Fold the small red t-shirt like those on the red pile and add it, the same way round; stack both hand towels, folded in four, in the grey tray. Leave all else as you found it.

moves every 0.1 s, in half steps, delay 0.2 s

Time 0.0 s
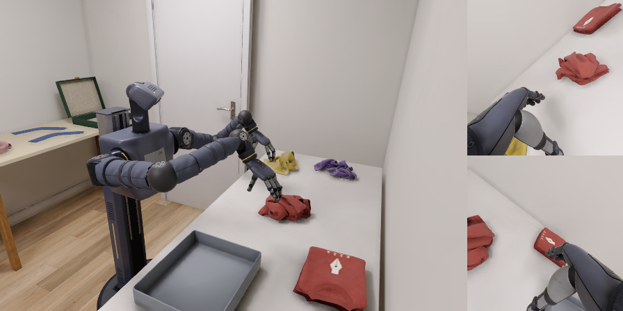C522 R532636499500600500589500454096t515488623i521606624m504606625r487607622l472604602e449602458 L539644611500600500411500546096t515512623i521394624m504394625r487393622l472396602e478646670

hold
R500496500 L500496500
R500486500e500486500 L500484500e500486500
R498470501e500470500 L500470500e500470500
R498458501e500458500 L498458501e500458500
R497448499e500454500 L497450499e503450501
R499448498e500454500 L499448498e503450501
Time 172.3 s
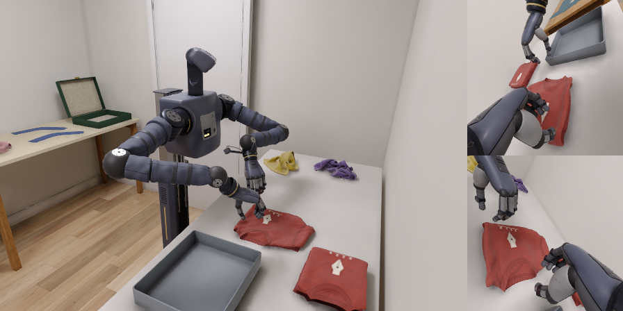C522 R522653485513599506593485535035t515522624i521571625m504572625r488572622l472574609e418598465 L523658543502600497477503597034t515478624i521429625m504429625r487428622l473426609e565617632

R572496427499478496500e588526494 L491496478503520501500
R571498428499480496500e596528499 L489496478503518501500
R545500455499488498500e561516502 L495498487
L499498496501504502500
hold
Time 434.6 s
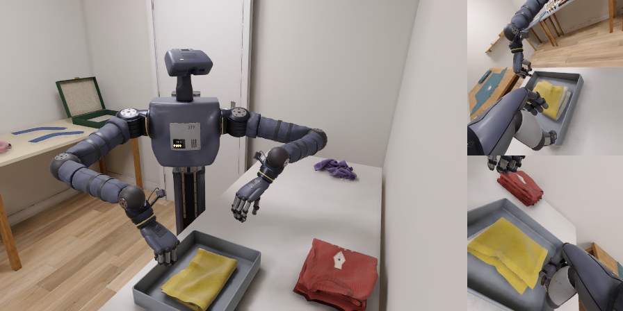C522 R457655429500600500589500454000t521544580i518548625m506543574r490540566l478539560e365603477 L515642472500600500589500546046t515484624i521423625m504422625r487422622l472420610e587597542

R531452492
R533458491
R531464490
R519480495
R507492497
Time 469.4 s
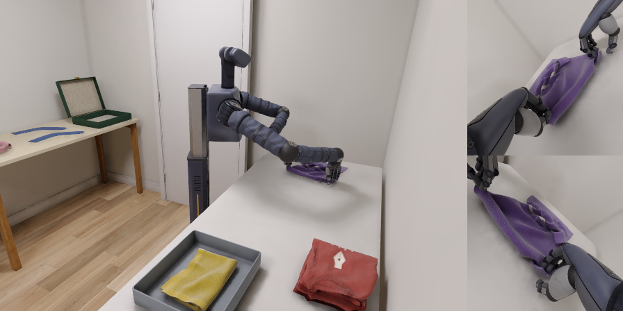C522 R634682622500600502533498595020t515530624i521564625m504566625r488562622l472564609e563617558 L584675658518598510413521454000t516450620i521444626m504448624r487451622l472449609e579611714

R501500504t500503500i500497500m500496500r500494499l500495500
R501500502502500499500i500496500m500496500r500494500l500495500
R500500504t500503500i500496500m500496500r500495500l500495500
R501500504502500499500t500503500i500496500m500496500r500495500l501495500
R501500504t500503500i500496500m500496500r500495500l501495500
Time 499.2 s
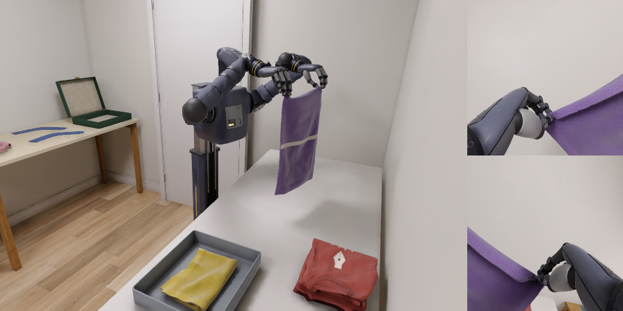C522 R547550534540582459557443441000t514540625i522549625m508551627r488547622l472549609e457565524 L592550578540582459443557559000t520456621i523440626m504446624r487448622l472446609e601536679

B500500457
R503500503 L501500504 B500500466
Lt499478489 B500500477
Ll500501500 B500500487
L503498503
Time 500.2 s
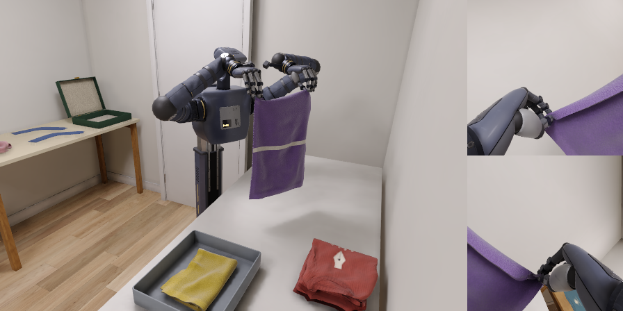C522 R525550525532582453546443432000t514540625i522549625m508551627r488547622l472549609e438565530 L577550560532582452454557568000t521455622i523439626m504446624r487448622l472447609e603536660

hold
hold
hold
hold
hold
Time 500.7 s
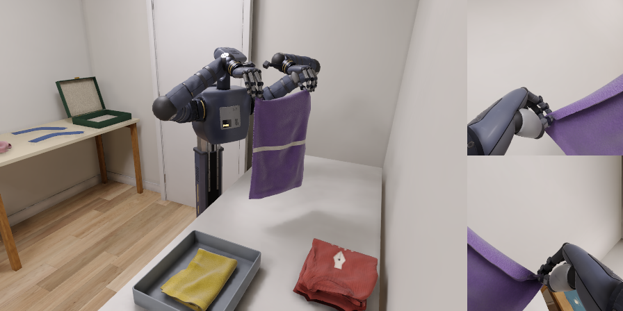C522 R525550525532582453546443432000t514540625i522549625m508551627r488547622l472549609e438565530 L577550560532582452454557568000t521455622i523439626m504446624r487448622l472447609e603536661

hold
hold
hold
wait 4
R508508476 L510508475
R517518450 L519518450
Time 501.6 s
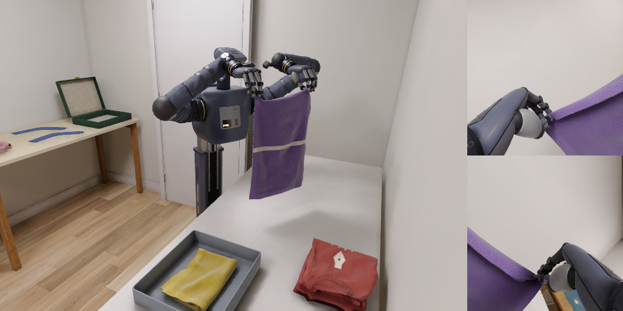C522 R525550525532582453546443432000t514540625i522549625m508551627r488547622l472549609e438565530 L577550560532582452454557568000t521455622i523439626m504446624r487448622l472447609e603536661

R523526437 L525526437
R525526437 L525526437
R525524443 L525524443e498510467
R525522449 L527524449e497510469
R529522448 L529524448e498516468
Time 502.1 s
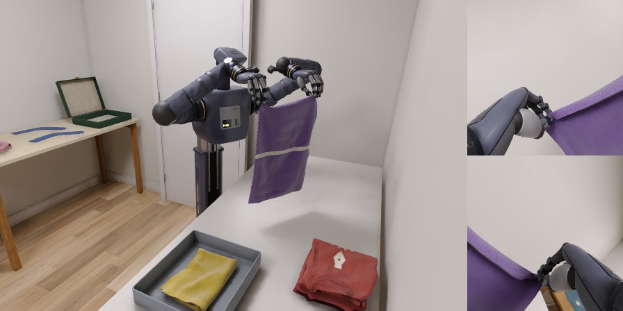C522 R530555511532582453546443431000t514540625i522549625m508551627r488547622l472549609e438571528 L582555546532582453454557568000t521455622i523439626m504446624r487448622l472447609e603540651

R535524441 L535524441e500520466
R541528439 L538526438e499520464
R540528442 L540528442e500520468
R530526456 L531526458
R518528474 L520526475
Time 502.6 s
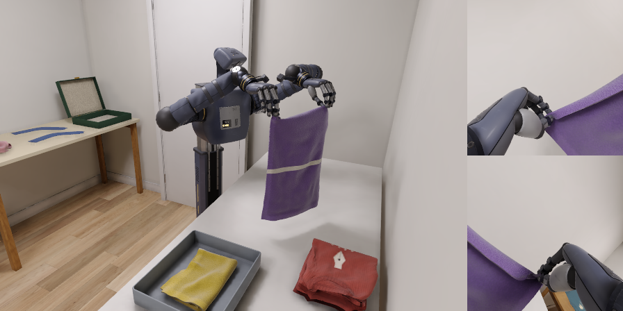C522 R540562496532582453546443432000t514540625i522549625m508551627r488547622l472549609e443576527 L591562531532582453454557568000t521455622i523439626m504446624r487448622l472447609e603544642

R505530496500500500500 L505530496500500500500
R492532512503500501500 L492534512503500501500
R483534524e478512500 L485534523503500503500
R479536530503502503500e477506501 L481534529503500503500
R480534531503502503500e477508501 L480534531503500503500
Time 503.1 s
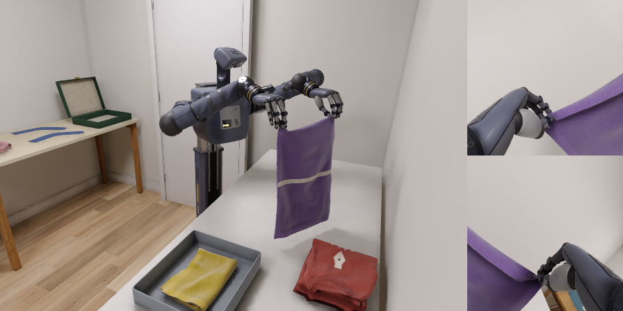C522 R542570493531583454546444431000t514540625i522549625m508551627r488547622l472549609e442580527 L594570528531583454454556569000t521455622i523439626m504446624r487448622l472447609e605548640

R482532531505500502500e481510501 L480534531505500502500
R479532530505500502500e481514501 L480532531505500502500
R478532532504500505500 L478530532503500503500
R476532533504500505500 L478532532503500503500
R477534535505500502500 L477534535505500502500e504502511
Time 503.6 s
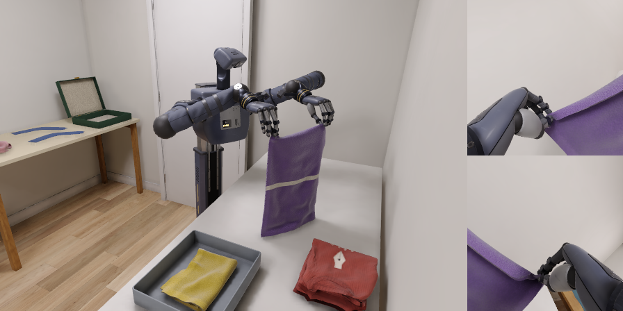C522 R537580501529585456547447429000t514540625i522549625m508551627r488547622l472549609e436583527 L589579536529585456453552571000t521455622i523439626m504446624r487448622l472447609e607550643

R478536537505500502500 L476536537505500502500e504500511
R474540538506500504500 L474540538506500504500
R473542541506500504500 L475544540506500504500
R473546541506500504500 L473546541506500504500
R474546542506500504500 L472546543505500502500
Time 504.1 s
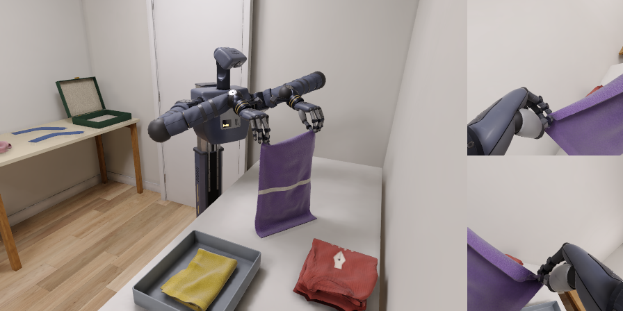C522 R530590511527588460549452427000t514540625i522549625m508551627r488547622l472549609e430587528 L582590546527588460451548573000t521455622i523439626m504446624r487448622l472447609e609552646

R471548541 L472548543505500502500e505508502
R473548541503500503500 L473548541506500504500e503506501
R474546538506500504500 L472546539506500504500e503508497
R476546537509500507500 L476546537508500505500e502510495
R478544537512500508500 L477544535512500508500
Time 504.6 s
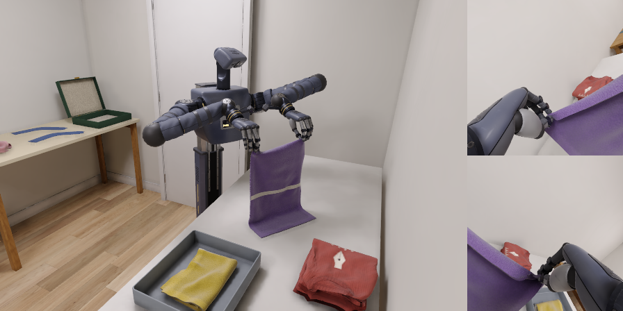C522 R523602522525590463550456425000t514540625i522549625m508551627r488547622l472549609e425592529 L575602557524590464450543575000t521456622i523440626m504446624r487448622l472447609e610555646

R477544535514500509500 L479544534514500509500
R478542532514500509500e488504502 L477542535514500509500
R478542532513500510500 L478542532514500508500m500505498
R478542532512500508500 L478542532514500508500
R480542531514500509500 L480542531514500508500
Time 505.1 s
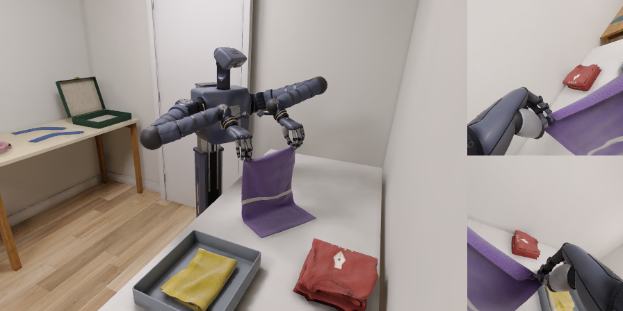C522 R516615532518595474553468421000t514541625i522549625m509551627r488547622l472549609e422594530 L568614567517595474447531579000t520456622i523440626m504446624r487448622l472447609e611558644

R481540529514500509500 L481540529512500508500
R482540526512500508500 L482540526513500510500e500510494
R482540526512500508500 L482540526514500509500
R482538526514500509500 L482538526514500509500
R483536524514500509500 L483538524514500508500
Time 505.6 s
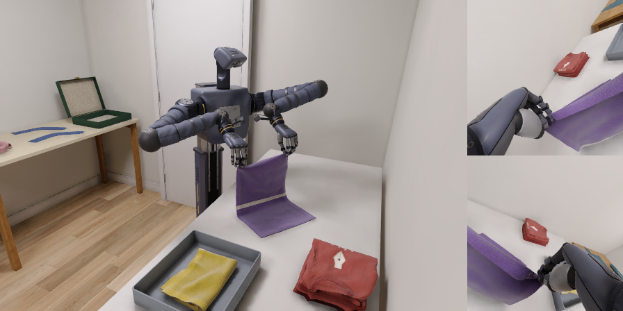C522 R511626540510598485555482418000t514541625i522549625m509551627r488547622l472549609e421598531 L563626575510598485445518582000t520456622i523440626m504447624r487448622l472447609e611561642

R485538523513500510500 L485536523514500508500
R486534520512500508500 L486534520512500508500
R492522514508500505500 L492522514507500506500
hold
hold
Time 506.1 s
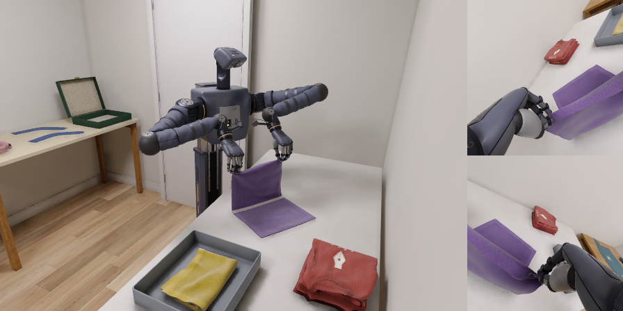C522 R506636547502600497556496417000t514541625i522549625m509551627r488547622l472549609e420602532 L558636581502600497444504583000t520456622i523440626m504447624r487448622l472447609e612566640

hold
hold
hold
R499500498 L501498497
hold
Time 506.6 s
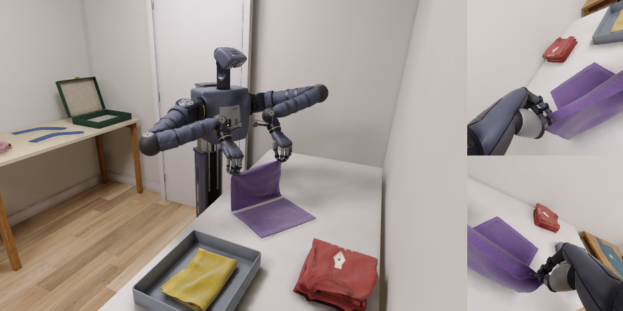C522 R506636547502600497556496417000t514541625i522549625m509551627r488547622l472549609e420602532 L558636581502600497444503583000t520456622i523440626m504447624r487448622l472447609e612566641

hold
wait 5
R501500497 L501500497
R514502480503500503500e505492496 L515504477503502503500
R525506460506502504500 L528506457506502504500
R533508453508502505500 L536510449508502505500e501502504
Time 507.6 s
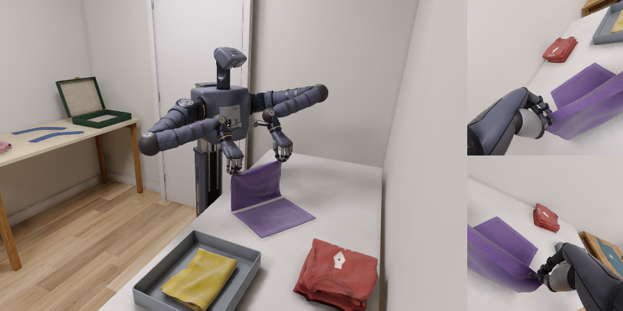C522 R507636545501600498555498417000t514541625i522549625m509551627r488547622l472549609e420601532 L559636579501600498445502583000t520456622i523440626m504447624r487448622l472447609e612566641

R533512453508502505500 L535514452508502505500e499502498
R530516456506502504500 L531516454506502504500
R527520459506502504500 L528518457506500504500
R526524462506500504500 L527524459506500504500
R525528465506500504500 L525528460506502504500
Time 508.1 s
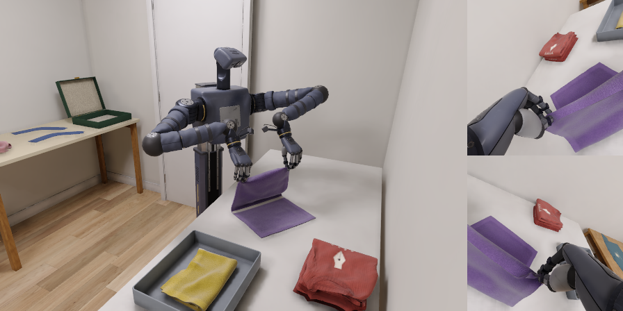C522 R515640533497600505554506416000t514541625i522549625m509551627r488547622l472549609e426602530 L568640567497600505446494584000t520456622i523440626m504447624r487448622l472447609e612569640

R525532465506502504500 L526532462505502502500
R525534465505502502500 L525534465505500502500r500501500
R521536466505502502500 L523536465506500504500e491514478
R522538468505500502500 L523538465
R522542468505500502500 L521542466503502503500
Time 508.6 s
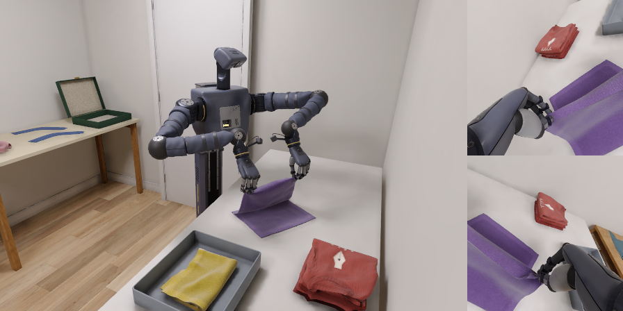C522 R522650523493599511553513416000t514541625i522549625m509551627r488547622l472549609e431605530 L575650556493599512447486584000t520456622i523440626m504447624r487449622l472447609e611574635

R521544470505502502500 L522544468506502504500
R521546470503502503500e523510499 L522546468
R521548470503502503500 L522548468503500503500
R521550470505500502500 L520550469503500503500
R519554471505500502500 L521552470505500502500
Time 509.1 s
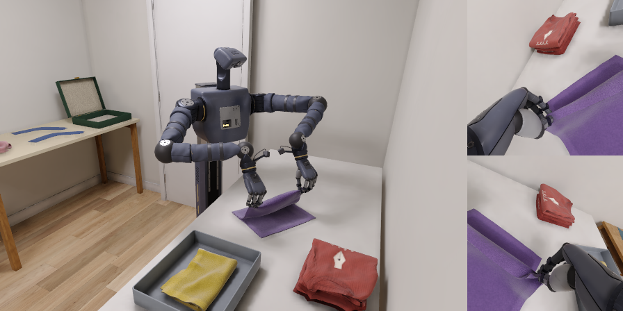C522 R528661516490598515552518416000t514541625i522549625m509551627r488547622l472549609e438609530 L581661548490598516449482584000t520456622i523440626m504447624r487449622l472447609e609581629

R520554473503502503500 L519554471505502502500
R518554474503502503500 L519554471503502503500e482532475
R515552479503500503500 L517552476503500501500e479526474
R512546482503500501500 L514546482503500501500e481526479
R506526489 L506528489e489518489
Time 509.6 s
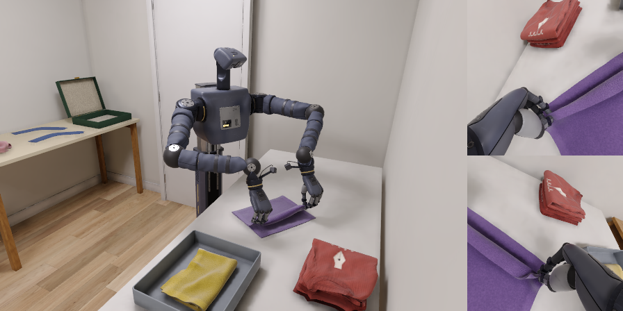C522 R532676509487597520551524417000t514541625i522549625m509551627r488547622l472549609e446614532 L586675540488597520450476583000t520456622i523440626m504447624r487449622l472447609e604590622

R501510497 Le497508499
hold
hold
hold
R500500500
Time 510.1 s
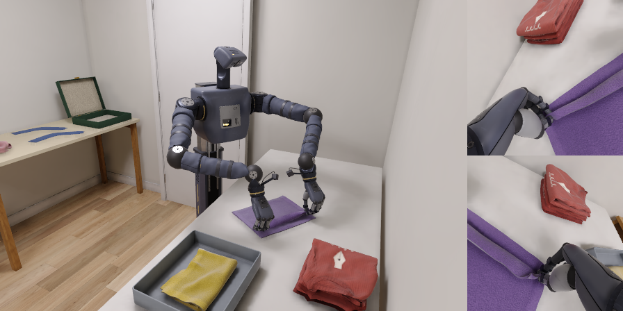C522 R533679507488597520550524417000t514541625i522549625m509551627r488547622l472549609e447615532 L586679539488597521450476583000t520456622i523440626m504447624r487449622l472447609e602593620

hold
hold
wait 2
R501504497 L501504497
R502508495 L504508494
R504510494 L504510494
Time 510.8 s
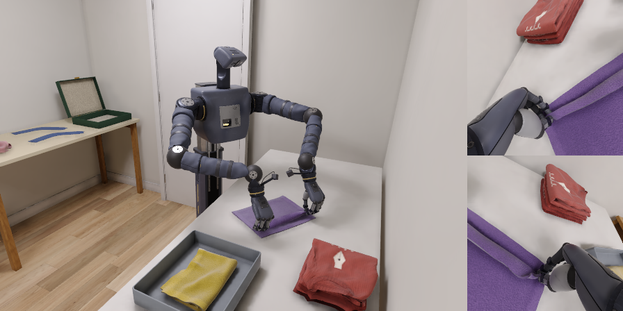C522 R533679507488597520550524417000t514541625i522549625m509551627r488547622l472549609e448615532 L587679539488597521450476583000t520456622i523440626m504447624r487449622l472447609e602593620

R504508494 L504508494t499477489i497520493
R504506494t503523490i498490496m496493495r500504500l499504501 L502506495t498485493i497514495m501501499r500497500l500497500
R505502496t501504496i499505500m496503497r500506499l499509501 L502502495t496501499i497504498m500495500r500493500l499492500
R505500496t501491500i499512501m497510499r499519502l500515500 L505500496t495512502i498497499m500491501r500491500l500492500
R502500495t502490500i500515501m499511500r500514501l500512500 L505500496t496514502i499496499m500491501r500492500l501493500
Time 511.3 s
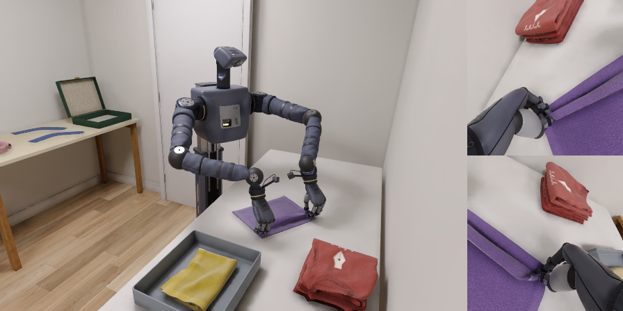C522 R534681506488597520550524417000t513540624i521549625m505553626r488550621l472552610e449616533 L587681537488597521450476583000t519457622i522440626m504445624r487446622l472444609e601595619

R502500493t502489501i500513499m499510500r500508500l501506499 L504502494t496513502m500494501r500493500l501494500
R504500494t501498500i500504499m500501499r501499499 L502502495t499507501i500496501m500496501r500494500l500494500
R506500493497500499500t500493500i500507499m500506499r500506499l501508500 L503500492497500499500t500508500i500493500m500493500r500491500l500491500
R505498492495500498500t500493500i500506500m500507500r500508500l500510500 L505498490495500498500t500505500
R505498490494500496500l500508500 L506496489494500496500r500495500l500495500
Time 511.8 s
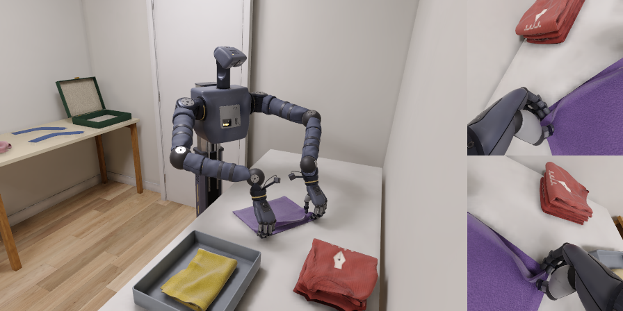C522 R536681504488597520550523417019t515530624i521564625m504564625r488563622l473565609e451616533 L589681536488597520450476583024t515473624i521434626m504434625r487434622l473432609e600595618

R506498489494500496500t500497500m500503500l500503500 L506496489494500496500t500502500i500497500m500497500r500497500l500497500
R508496486492500497500t500497500i500503500m500503500r500503500l500503500 L508496486492500495500t500503500i500497500r500497500l500497500
R509494486492500495500l500502500 L509494486490500495500m500498500
R511492485489500494500 L509494486490500495500
R511492483489500494500t500498500i500502500m500501500r500502500l500501500 L509492484491500493500t500501500i500499500m500498500r500499500l500499500
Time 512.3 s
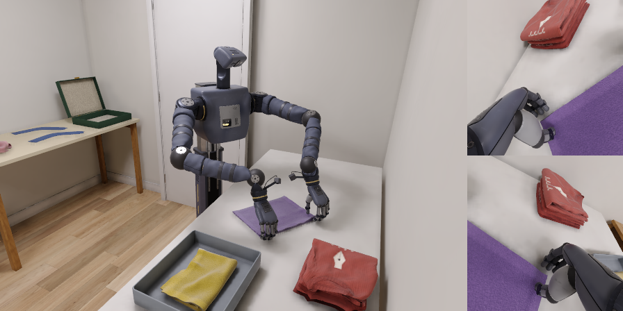C522 R538680500492599514551516416035t515522624i521572625m504572625r487572622l473574609e451616533 L591680532492599513449484585035t515478624i521428625m504428625r487427622l473425609e600595618

R509488484492500495500i500501500m500501500l500501500 L509488484491500493500m500499500
R509484484492500495500 L511484483492500495500
R511482483492500495500 L511482483492500495500
R509482486492500495500 L509482486492500497500
R505488492 L505488492495500498500e500488500
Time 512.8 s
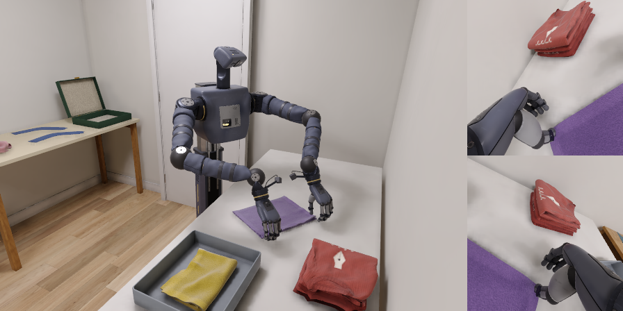C522 R541677495497600505552506415038t515520624i521573626m504573625r487574622l472575609e451616533 L594677527497600505448494585037t515479624i521427625m504427625r487426622l473425609e600595618

hold
hold
L500502500
hold
hold
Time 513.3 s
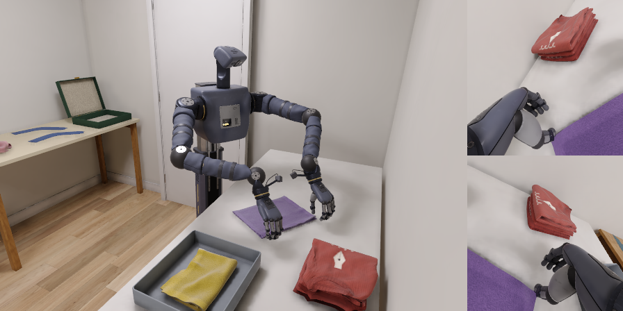C522 R541676494498600503552503415038t515520624i521573626m504573625r487574622l472575609e451615533 L595676526498600503448496586037t515479624i521427625m504427625r487426622l473425609e600593617

B500500501
R500500500 B500500511
B500500528
R503500503 L503500503 B500500544
B500500547
B500500538
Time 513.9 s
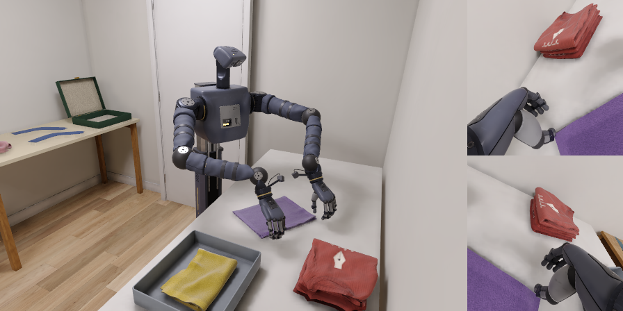C522 R549676497498600503556503417038t515520624i521573626m504573625r487574622l472575609e460616531 L601676532498600503444496583037t515479624i521427625m504427625r487426622l473425609e602593626

B500500520
L494498496
R493500494 L493498494
hold
hold
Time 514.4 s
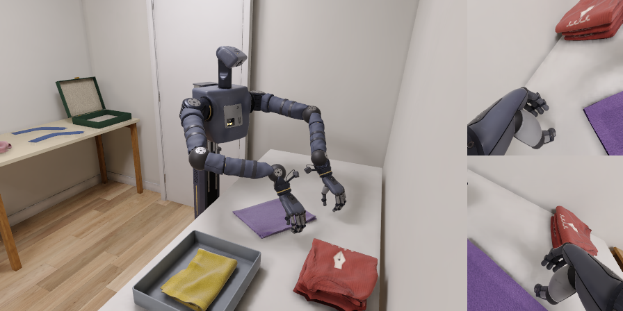C522 R564676504498600503564503423038t515520624i521573626m504573625r487574622l472575609e469616530 L612676544498600503437496577037t515479624i521427625m504427625r487426622l473425609e604593635

hold
hold
hold
R498484507500486500500t500498500i500502500m500502500r500502500l500503500 L489486511497514499500
R498468516501472502500t500497500i500503500m500503500r500503500 L480474525495528498500
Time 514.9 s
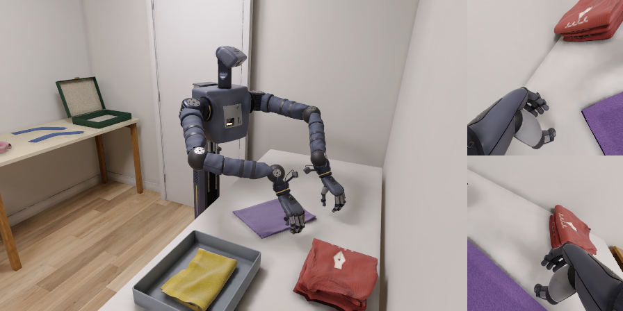C522 R564676504498600503563503423038t515520624i521573626m504573625r487574622l472575609e469616530 L612676543498600503437496577037t515479624i521427625m504427625r487426622l473425609e604593635

R497460520501468502500l500503500 L474470534494534496500
R497466520501468502500 L472474532495534498500
R500472517502466499500 L472478528495534498500
R501478513503468501500t500497500i500503500m500503500r500503500l500503500 L474484527495534498500e517480534
R502482516501472502500e498486494 L474492527497532499500
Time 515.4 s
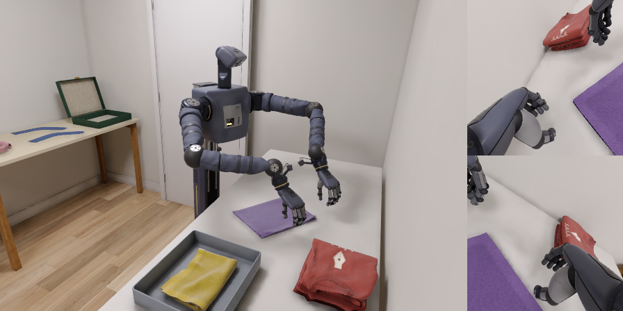C522 R563668508496600502581504441044t515518624i521576626m504576625r487577622l472579609e464611527 L606669550501600499459502591037t515479624i521427625m504427625r487426622l473425609e611588646

R504484516501478502500e501486497 L476496527498530501500
R504486516501480504500e504486499 L476496527498530501500
R502490516501480504500 L475498529498532501500
R504490516501480504500 L475498525498532501500
R505490513501480504500 L475498525498530501500
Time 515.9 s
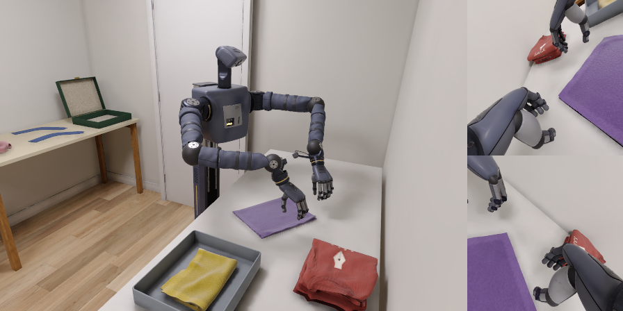C522 R564664512493600502592507462049t515515624i521579626m504579626r487579622l472582609e465608526 L599668557501600495487505599037t515479624i521427625m504427625r487426622l473425609e613583653

R506490515501480504500 L473498525498532501500e505488519
R506492515501482502500 L474498527498532501500e507498523
R507494517501482502500 L475498525498532501500e506504521
R507492517501480504500 L475498523498532501500e505504518
R507494517501480504500 L472500522498530501500
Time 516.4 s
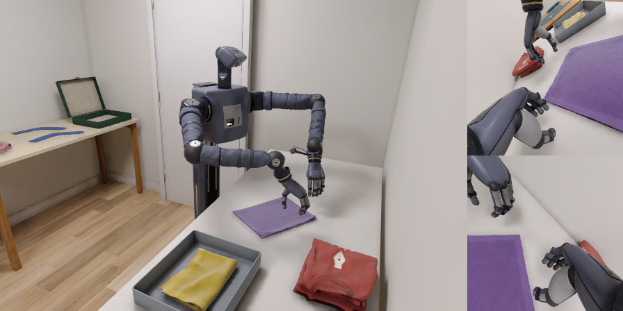C522 R565661516490600501597510479049t515515624i521579626m504579626r487580622l472582609e467607526 L592667563499600493517507598037t515479624i521427625m504427625r487426622l473425609e615581658

R507494517501480504500 L470500522498532501500
R507494519501480504500 L470500522498532501500
R509494518501480502500 L469500520498532501500
R511496522499478503500 L464506518498532501500
R513496527500476504500 L459512516498532501500
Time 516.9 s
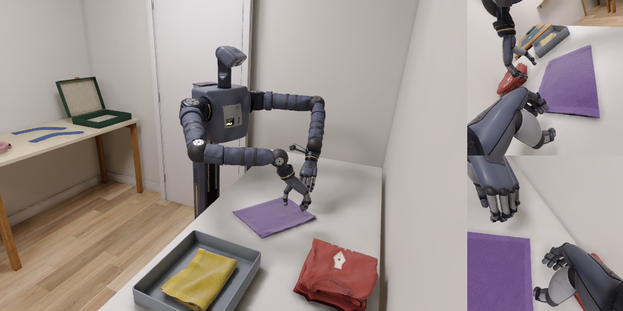C522 R567660521487599500599513498049t515515624i521579626m504579626r487580622l472582609e471606527 L585667569496600492544509589037t515479624i521427625m504427625r487426622l473425609e616588663

R514496531500474504500 L453520516499534503500
R515496533500474504500 L450526515499534503500
R516496535498474505500 L451528513498532501500e493528481
R514496531498476505500 L457528510498532501500
R511498522500476504500 L469522508499532503500
